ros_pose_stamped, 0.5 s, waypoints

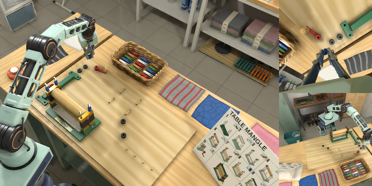R 725 51 98, 12 13 -98, -75 66 -1, 16. Base. Camera -270 -619 1253, 58 20 -79, 37 -93 3
pose: {position: {x: 0.7253, y: 0.0510, z: 0.0980}, orientation: {x: -0.412, y: 0.907, z: 0.033, w: 0.084}}
gripper: {position: 0.0161}
base: {forward: 0.0000, left: 0.0000, turn_left: 0.000}

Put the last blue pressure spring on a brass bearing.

pose: {position: {x: 0.5667, y: -0.0278, z: 0.1909}, orientation: {x: -0.639, y: 0.764, z: 0.054, w: 0.066}}
gripper: {position: 0.0095}
base: {forward: 0.0001, left: 0.0000, turn_left: 0.000}
